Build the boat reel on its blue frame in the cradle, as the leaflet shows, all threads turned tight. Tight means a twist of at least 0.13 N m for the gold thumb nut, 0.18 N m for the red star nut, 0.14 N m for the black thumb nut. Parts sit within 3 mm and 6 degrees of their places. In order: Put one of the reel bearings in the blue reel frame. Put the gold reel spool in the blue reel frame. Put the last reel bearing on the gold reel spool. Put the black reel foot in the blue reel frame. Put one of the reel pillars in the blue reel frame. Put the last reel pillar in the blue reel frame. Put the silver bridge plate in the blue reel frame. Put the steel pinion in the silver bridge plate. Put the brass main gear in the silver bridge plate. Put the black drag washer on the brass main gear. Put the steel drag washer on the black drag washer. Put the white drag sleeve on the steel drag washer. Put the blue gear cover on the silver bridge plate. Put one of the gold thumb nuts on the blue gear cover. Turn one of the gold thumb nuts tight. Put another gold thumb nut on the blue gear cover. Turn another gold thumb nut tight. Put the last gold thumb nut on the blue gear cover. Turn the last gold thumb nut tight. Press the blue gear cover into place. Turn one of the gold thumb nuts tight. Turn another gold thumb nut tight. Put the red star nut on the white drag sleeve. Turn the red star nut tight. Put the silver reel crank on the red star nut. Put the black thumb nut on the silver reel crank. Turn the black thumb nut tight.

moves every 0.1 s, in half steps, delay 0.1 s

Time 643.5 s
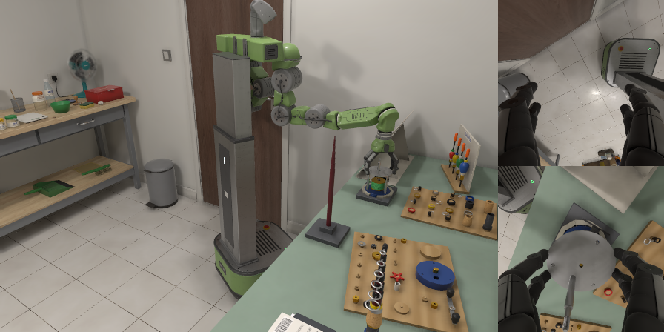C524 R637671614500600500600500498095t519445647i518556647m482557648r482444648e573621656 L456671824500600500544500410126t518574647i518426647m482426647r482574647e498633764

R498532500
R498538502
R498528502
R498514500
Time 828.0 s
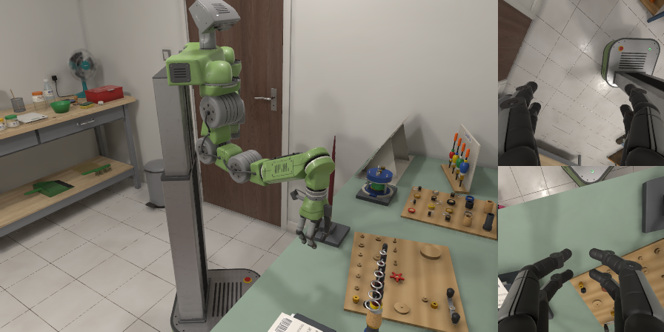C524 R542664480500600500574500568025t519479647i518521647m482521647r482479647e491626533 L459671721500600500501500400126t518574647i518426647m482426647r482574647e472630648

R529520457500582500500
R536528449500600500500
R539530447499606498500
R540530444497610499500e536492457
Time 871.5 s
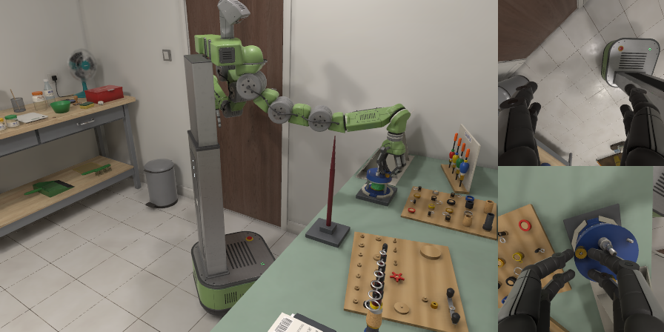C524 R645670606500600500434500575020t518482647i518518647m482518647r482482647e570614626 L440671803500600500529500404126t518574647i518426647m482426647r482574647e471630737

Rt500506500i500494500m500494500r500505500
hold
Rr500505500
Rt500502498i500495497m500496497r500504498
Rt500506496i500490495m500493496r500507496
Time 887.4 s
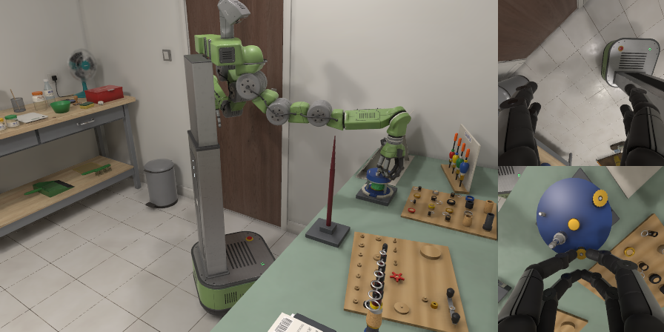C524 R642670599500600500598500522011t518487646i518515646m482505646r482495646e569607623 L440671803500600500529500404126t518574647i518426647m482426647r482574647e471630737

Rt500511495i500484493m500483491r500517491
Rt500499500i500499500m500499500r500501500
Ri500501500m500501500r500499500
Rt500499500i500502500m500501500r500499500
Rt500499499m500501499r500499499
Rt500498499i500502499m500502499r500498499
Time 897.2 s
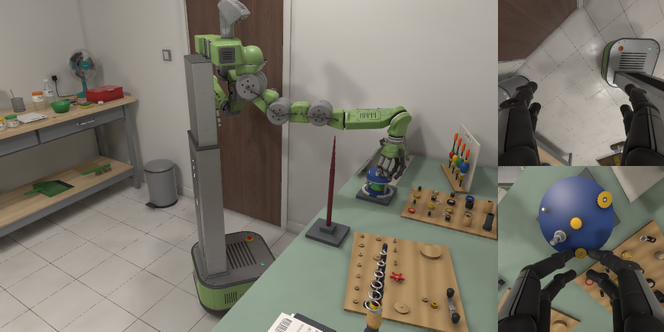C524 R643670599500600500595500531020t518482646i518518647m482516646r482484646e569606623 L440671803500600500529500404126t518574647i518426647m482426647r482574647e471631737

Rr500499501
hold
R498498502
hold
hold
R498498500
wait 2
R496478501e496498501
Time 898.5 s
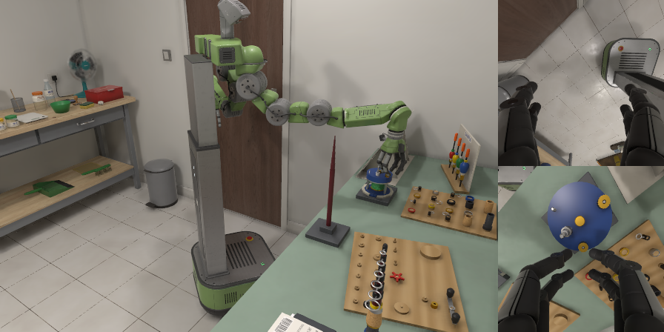C524 R641664597501600499594500533025t519480647i518521647m482520647r482480647e568606623 L440671803500600500529500404126t518574647i518426647m482426647r482574647e471630737

R399494451500464500500m500501500
R371510455500456502500
R358514468500452502500
R349520482500450502500
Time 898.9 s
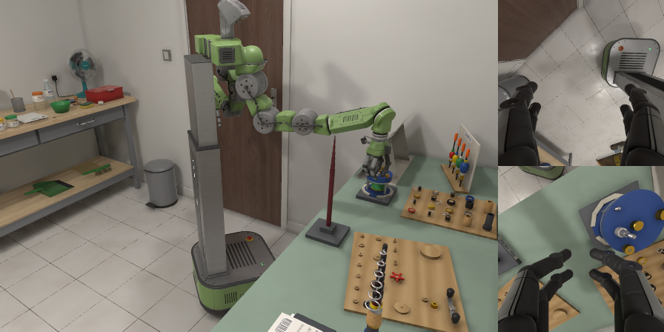C524 R616664587501600500580499560026t519479647i518521647m482521647r482479647e548619621 L440671802500600500529500404126t518574647i518426647m482426647r482574647e471631737

R349520494500452502500
R356524505501454504500
R369526509501458504500
R402534509501468504500
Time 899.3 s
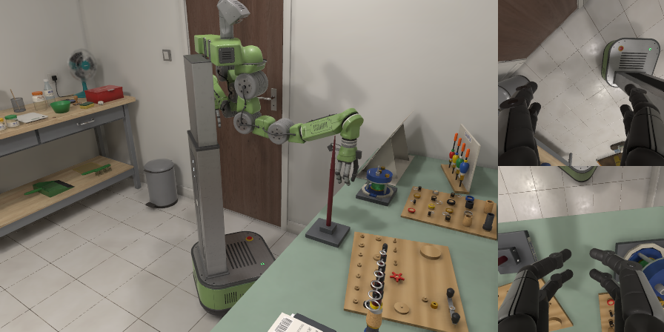C524 R587669587502600500556499583026t519479647i518521647m482521647r482479647e525629628 L439671803500600500529500404126t518574647i518426647m482426647r482574647e471631737

R436538506500478502500
R470528503
hold
R498502500500500502500
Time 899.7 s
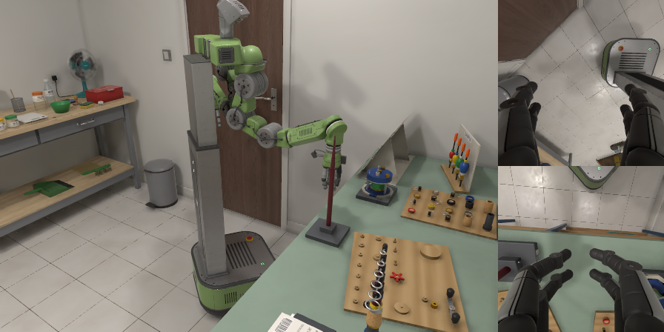C524 R578674588501600500548500588026t519479647i518521647m482521647r482479647e518634631 L439671803500600500529500404126t518574647i518426647m482426647r482574647e471631737

hold
B499500499
B491499490
B477497473
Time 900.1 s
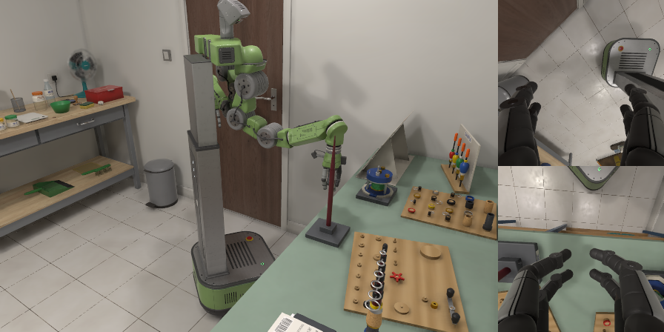C524 R577674587500600500548500588026t519479647i518521647m482521647r482479647e517633630 L440671803500600500528500404126t518574647i518426647m482426647r482574647e471631736

B462495455
B451494444
B447493440
B450494443
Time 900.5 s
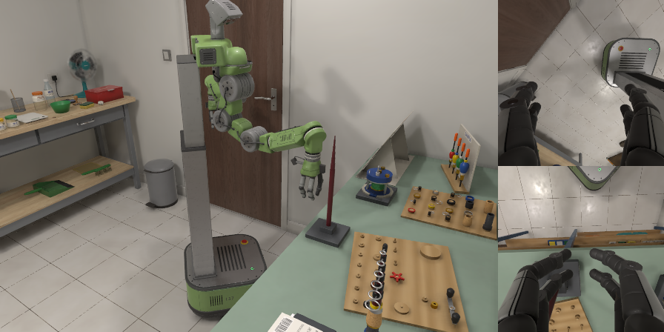C524 R549674567500600500559500581026t519479647i518521647m482521647r482479647e499633620 L440671799500600500516500401126t518574647i518426647m482426647r482574647e464630730

B460495454
B476497472
B492498490
B501495501
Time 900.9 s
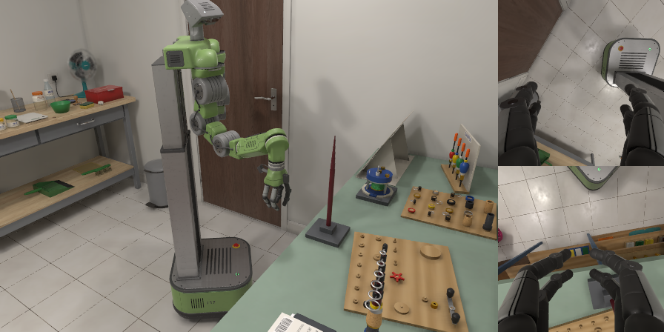C524 R519674552502600500568499573026t519479647i518521647m482521647r482479647e474633610 L438671795501600500504500400126t518574647i518426647m482426647r482574647e454631723

B504488505
B504479507
B505471509
B505464511
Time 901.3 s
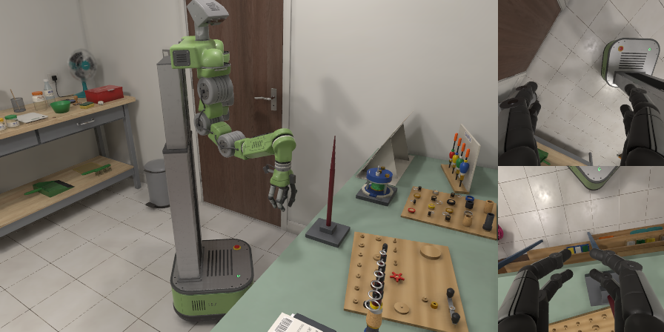C524 R525674549500600499567500575026t519479647i518521647m482521647r482479647e475633606 L440672790500600499506499400126t518574647i518426647m482426647r482574647e455631719

B506457512
B507452514
B509447516
B510443518
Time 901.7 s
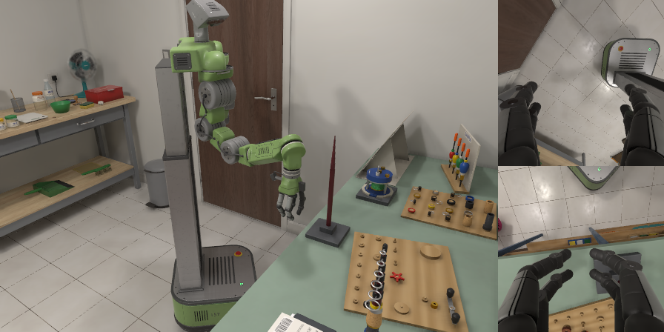C524 R534674531501600500563500577026t519479647i518521647m482521647r482479647e484633585 L439671769500600500510500401126t518574647i518426647m482426647r482574647e458631697

B511439519
B511437520
B511435520
B511435520
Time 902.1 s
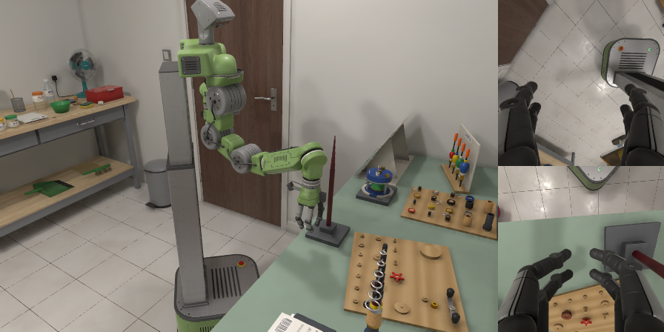C524 R547674514501600500559500580026t519479647i518521647m482521647r482479647e492633568 L439671746500600500515500401126t518574647i518426647m482426647r482574647e461631679

B511435520
B511436520
B510438519
B510442518
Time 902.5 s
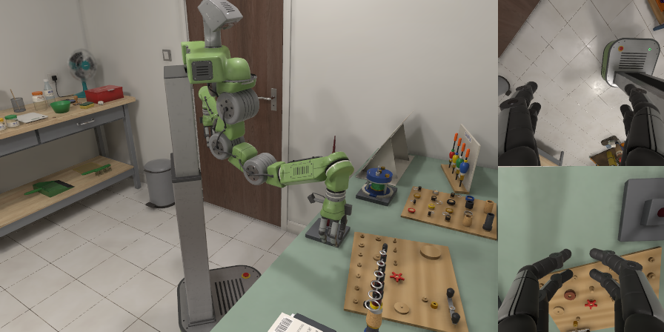C524 R562674494501600500555500584026t519479647i518521647m482521647r482479647e504633545 L441671719500600500521500402126t518574647i518426647m482426647r482574647e467631654

B509445516
B509450515
B507456514
B506463512
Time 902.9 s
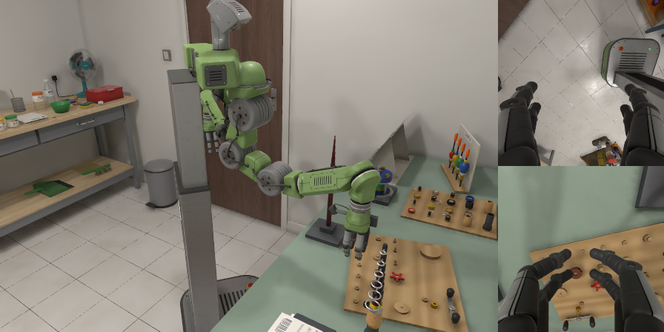C524 R577675476500600500550500586026t519479647i518521647m482521647r482479647e518633522 L445671695500600500526500403126t518574647i518426647m482426647r482574647e475631629

B505469509
B504476507
B503483505
hold
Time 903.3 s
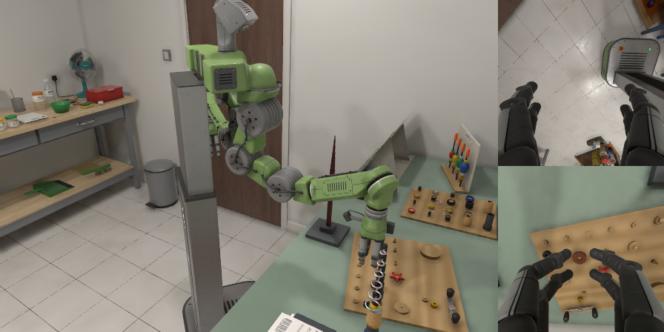C524 R583674469500600500548500587026t519479647i518521647m482521647r482479647e523633514 L447671685500600500528500404126t518574647i518426647m482426647r482574647e477631620

hold
hold
hold
hold
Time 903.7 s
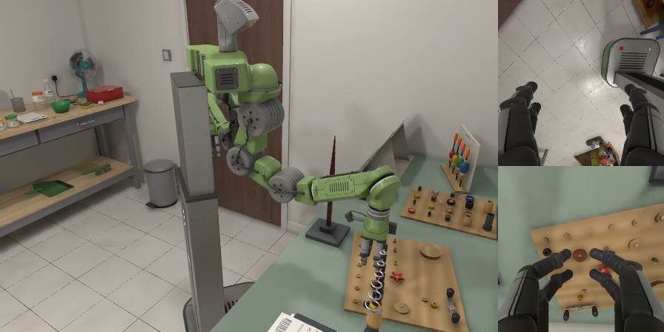C524 R584674469501600500548500588026t519479647i518521647m482521647r482479647e524633513 L447671685500600500528500404126t518574647i518426647m482426647r482574647e478631619

hold
hold
hold
hold
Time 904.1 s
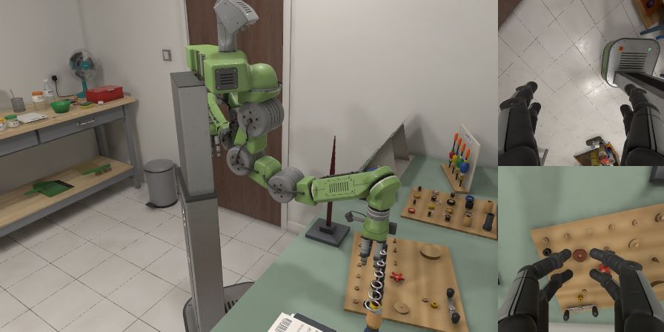C524 R584674469501600500548500588026t519479647i518521647m482521647r482479647e524633513 L447671685500600500528500404126t518574647i518426647m482426647r482574647e478631619

R498498502
hold
R500498500500502500500
R505492495500514500500
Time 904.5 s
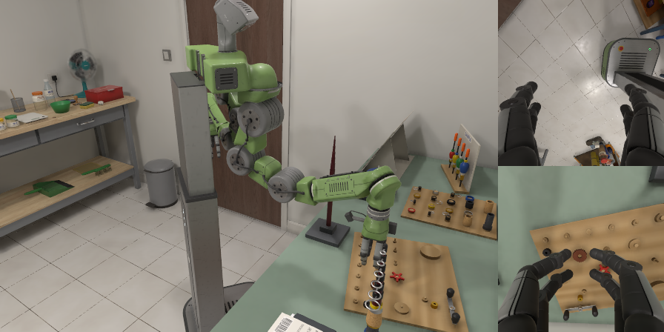C524 R584674469501600500549500587026t519479647i518521647m482521647r482479647e524633513 L447671685500600500528500404126t518574647i518426647m482426647r482574647e478631618

R512488491500530500500
R523494484500556500500
R534504478500578500500
R541512472500594500500
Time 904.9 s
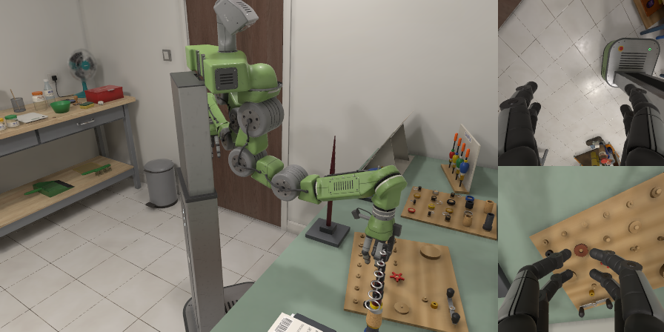C524 R587673466500600500572500570026t519479647i518521647m482521647r482479647e527631511 L447671685500600500528500404126t518574647i518426647m482426647r482574647e478631618

R542514470500600500500
R544514469500602498500
R544514469498602498500e537486473
R544514469498604498500e539486473
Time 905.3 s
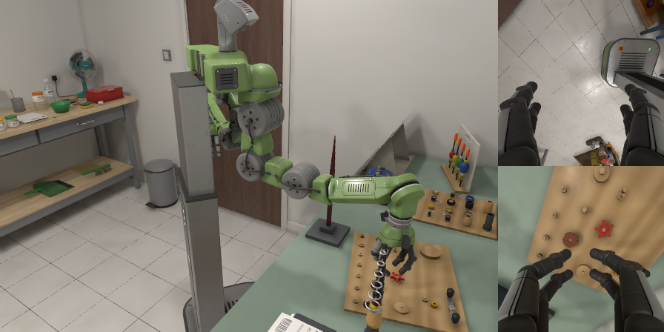C524 R597676460500600500600500505026t519479647i518521647m482521647r482479647e534626505 L447671685500600500528500404126t518574647i518426647m482426647r482574647e478630618

R543514472500604498500e539482473
R543512472500602498500e539478473
R542514470498602498500
R542514470498602498500
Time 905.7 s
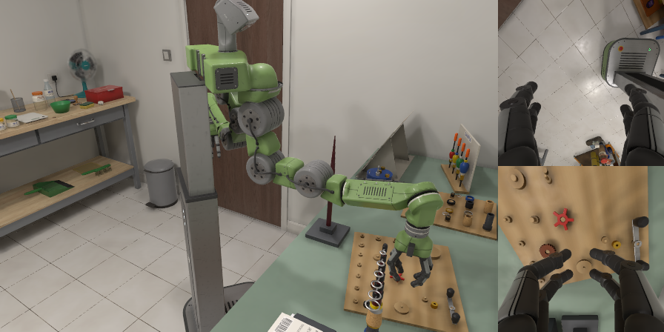C524 R606679454499600500577501437026t519479647i518521647m482521647r482479647e543622499 L447671685500600500528500404126t518574647i518426647m482426647r482574647e478630618

R542514470500602498500e540482470
R541514472500598498500
R537520475500588498500
R527526482498564498500
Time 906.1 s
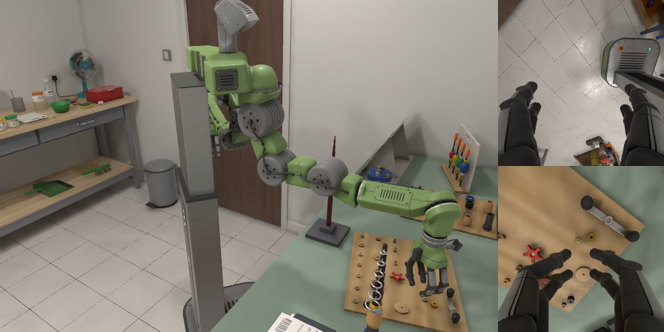C524 R616684447499600501510501400026t519479647i518521647m482521647r482479647e554616492 L447671685500600500528500404126t518574647i518426647m482426647r482574647e478631619

R514530489498540498500
R505520497498518498500
hold
R498498500500500498500
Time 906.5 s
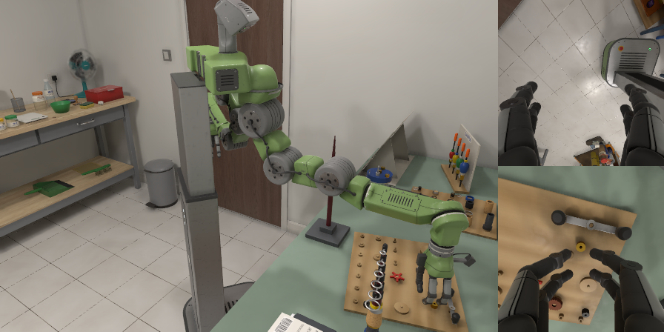C524 R619688446499600500491500400026t519479647i518521647m482521647r482479647e556615490 L447671685500600500528500404126t518574647i518426647m482426647r482574647e478631619

hold
hold
R498506500500496500500
R500516500500492500500e502516498
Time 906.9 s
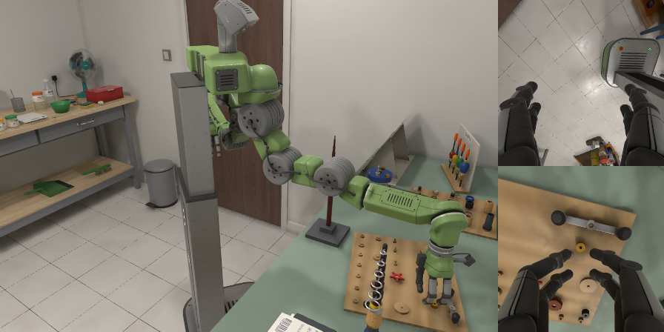C524 R619688446500600500491500400026t519479647i518521647m482521647r482479647e556616490 L447671685500600500528500404126t518574647i518426647m482426647r482574647e478631619

R500524500e502526500 Le500500500
R498528500
R498524500
R496518501t500503500i500496500m500496500r500504500
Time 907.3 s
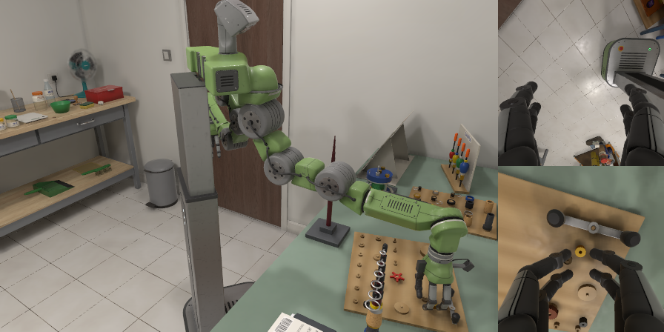C524 R619694445500600500495500400026t519479647i518521647m482521647r482479647e557619490 L447671685500600500528500404126t518574647i518426647m482426647r482574647e478631619

Rt500505500i500495500m500494500r500506500
Ri500495500
Rt500505500i500495500m500494500r500506500
Rt500505500i500495500m500494500r500506500
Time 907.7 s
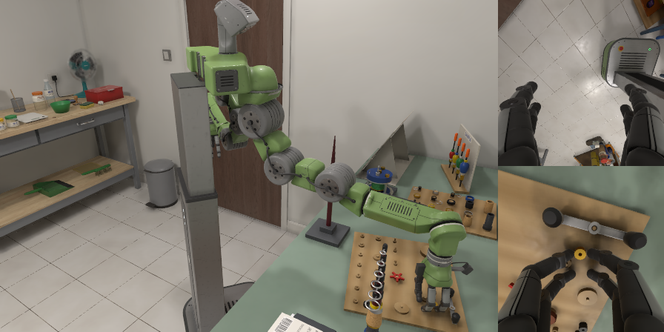C524 R619695445500600500495500400017t519483647i518517647m482516647r482484647e557620490 L447671685500600500528500404126t518574647i518426647m482426647r482574647e478631619

Rt500505500i500495500m500494500r500506500
Rt500499500i500499500m500494500r500506500
Rm500494499r500506499
Rt500499499m500494499r500506499
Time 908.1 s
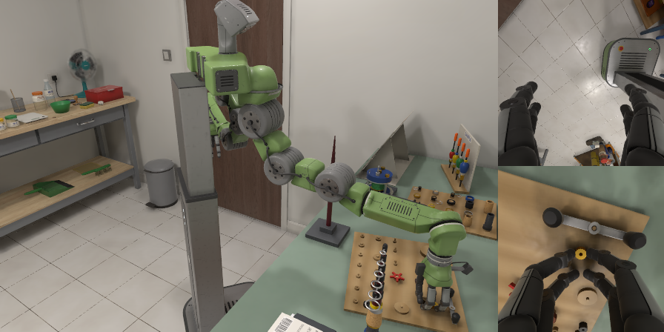C524 R619695445500600500495500400016t519484647i518515648m482509647r482491647e557620490 L447671685500600500528500404126t518574647i518426647m482426647r482574647e478631619

Rt500506498i500494498m500496498r500504498
Rt500510497i500489496m500493496r500508496
Rt500513496i500484494m500488494r500512494
Rt500511496
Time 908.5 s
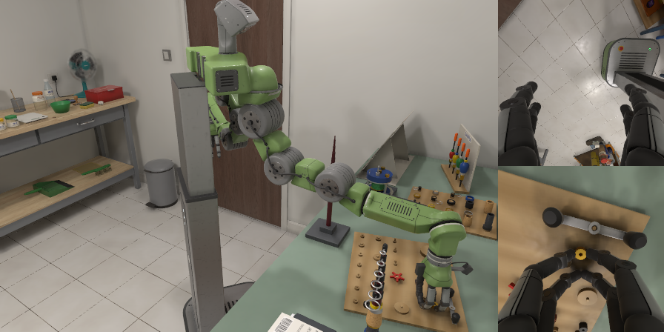C524 R619695445500600500495500400013t519486646i518515647m482506646r482494646e557620490 L447671685500600500528500404126t518574647i518426647m482426647r482574647e478631619

hold
hold
R498484502m500490495
R497468503500498500500e495498503
R493456504500486500500e491498506
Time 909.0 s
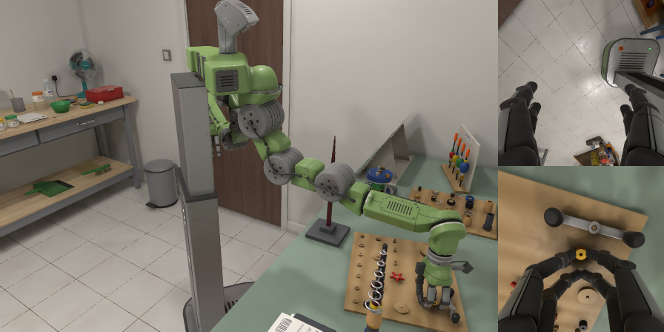C524 R619694445500600500495500400012t519486646i518515647m482506645r482494646e557620490 L447671685500600500528500404126t518574647i518426647m482426647r482574647e478631619

R485454507500470500500e486502509
R478458511500444500500
R467470518500420500500
R462478521500404500500
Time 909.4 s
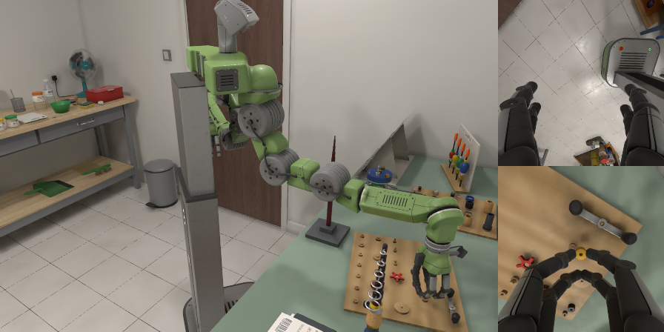C524 R616685447500600500524500403012t519486646i518515647m482506645r482494646e554621492 L447671685500600500528500404126t518574647i518426647m482426647r482574647e478631619

R458480524500394500500
R458482524500392502500
R458482522500392502500
R458482522500392502500e470526519
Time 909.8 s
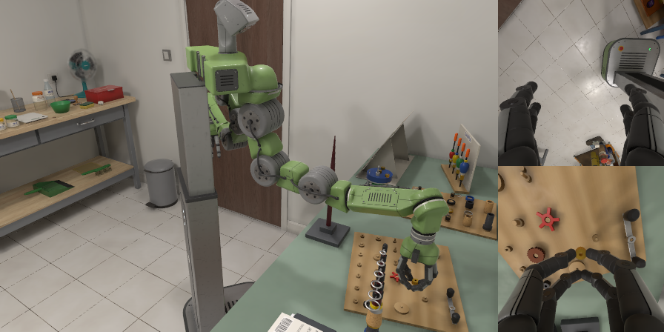C524 R606681452500600499589499454012t519486646i518515647m482506645r482494646e544627498 L447671685500600500528500404126t518574647i518426647m482426647r482574647e478631618

R458482522500392500500e470528519 Le500500500
R458482524500392502500e471522519
R458482524500392502500e473518516
R460482522500392502500e473520516 Le500500500
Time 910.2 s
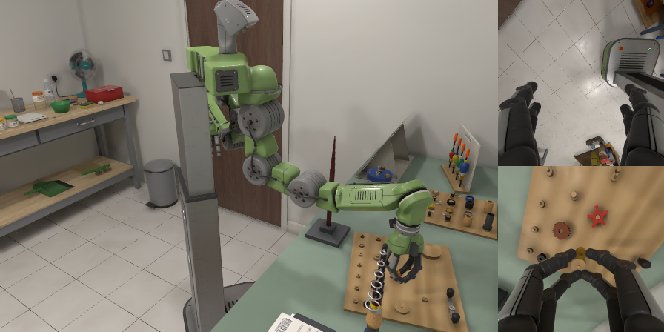C524 R598678457501600499596500529012t519486646i518515647m482506645r482494646e537632502 L447671685500600500528500404126t518574647i518426647m482426647r482574647e478631619

R458482522500390502500e471514517
R458482522500392502500e471502519
R458484522500392502500
R462484521500398502500
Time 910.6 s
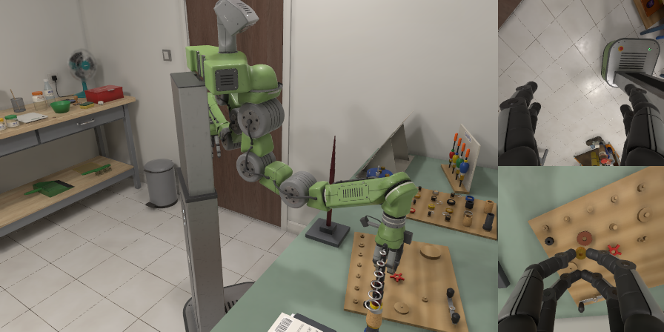C524 R590674461501600499556500583012t519486646i518515647m482506645r482494646e533634505 L447671685500600500528500404126t518574647i518426647m482426647r482574647e478630618

R466490520500406502500
R474498514502430500500
R482508510502454500500
R491508504500478502500
